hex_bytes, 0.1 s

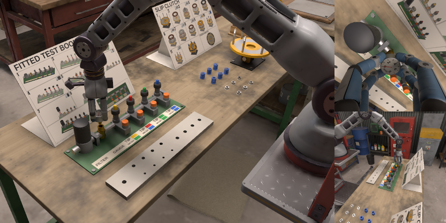R -202 664 843, 0 100 -1, -19 0 98, 18, tips 20 -16 145, 18 18 145, -18 17 146, -18 -16 146. Base. Camera 1576, 2 61 79, 100 -3 0

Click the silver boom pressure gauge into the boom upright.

80480082A8017FD7F7F91800800800800800800800800800800800800800800800
